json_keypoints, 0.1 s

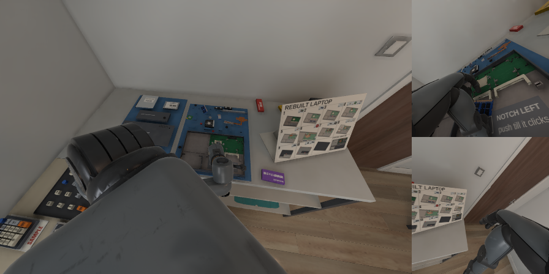R 581 -242 430, 0 0 -100, 100 0 0, 96, tips 17 -13 122, 29 106 123, 6 107 125, -18 107 121. L 362 258 26, 11 17 -98, -56 -81 -20, 31, tips 17 -14 109, 27 -79 110, 6 -44 75, -13 -40 67. Base. Head 48 55. Camera 98 53 661, 39 43 -82, 74 -68 0
{"right": {"points": [580.8, -242.0, 549.9, 522.9, -242.0, 429.9, 638.9, -241.9, 429.9], "thumb": [16.8, -12.7, 121.9], "index": [29.1, 106.0, 123.5], "middle": [5.6, 107.0, 124.6], "ring": [-18.0, 106.8, 121.1]}, "left": {"points": [349.7, 238.0, 143.6, 348.2, 237.3, 20.9, 376.7, 278.5, 31.0], "thumb": [17.1, -13.9, 109.0], "index": [26.9, -79.3, 110.4], "middle": [5.6, -43.7, 74.7], "ring": [-13.1, -40.2, 66.5]}, "base": [0.0, 0.0, 0.000], "head": [0.829, 0.954]}

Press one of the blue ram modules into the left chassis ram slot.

{"right": {"points": [581.6, -241.7, 549.6, 523.6, -241.7, 429.7, 639.6, -241.6, 429.6]}, "left": {"points": [351.1, 239.4, 142.8, 350.2, 239.4, 20.1, 379.0, 280.9, 30.7], "thumb": [17.5, -13.8, 109.7], "index": [27.1, -78.6, 110.3], "middle": [5.6, -43.7, 74.8], "ring": [-13.1, -40.2, 66.7]}, "head": [0.828, 0.954]}
